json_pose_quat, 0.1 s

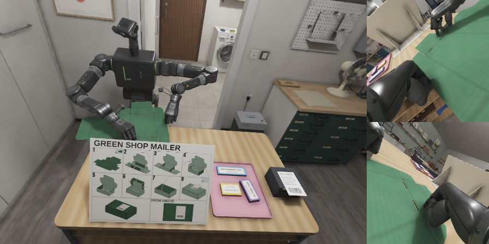R 649 100 873, 26 43 -86, 46 73 50, 0, tips 21 44 80, 17 48 124, 6 44 74, -10 40 66, -22 39 59. L 468 262 862, 10 -10 -99, -98 18 -12, 0, tips 21 -44 81, 18 -46 124, 6 -44 74, -10 -40 67, -22 -38 59. Base. Camera 1358 278 1564, -79 8 -61, 2 99 10
{"right": {"position": [0.649, 0.100, 0.873], "rotation": [0.070, 0.264, 0.928, 0.251], "gripper": 0.000, "thumb": [0.021, 0.044, 0.080], "index": [0.017, 0.048, 0.124], "middle": [0.006, 0.044, 0.074], "ring": [-0.010, 0.040, 0.066], "little": [-0.022, 0.039, 0.059]}, "left": {"position": [0.468, 0.262, 0.862], "rotation": [0.007, -0.637, 0.768, -0.073], "gripper": 0.000, "thumb": [0.021, -0.044, 0.081], "index": [0.018, -0.046, 0.124], "middle": [0.006, -0.044, 0.074], "ring": [-0.010, -0.040, 0.067], "little": [-0.022, -0.038, 0.059]}, "base": [0.000, 0.000, 0.000]}

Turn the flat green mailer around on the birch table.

{"right": {"position": [0.649, 0.099, 0.869], "rotation": [0.070, 0.265, 0.929, 0.248], "index": [0.016, 0.049, 0.125], "middle": [0.006, 0.043, 0.074]}, "left": {"position": [0.446, 0.230, 0.859], "rotation": [-0.012, -0.633, 0.772, -0.055], "index": [0.017, -0.048, 0.124]}}
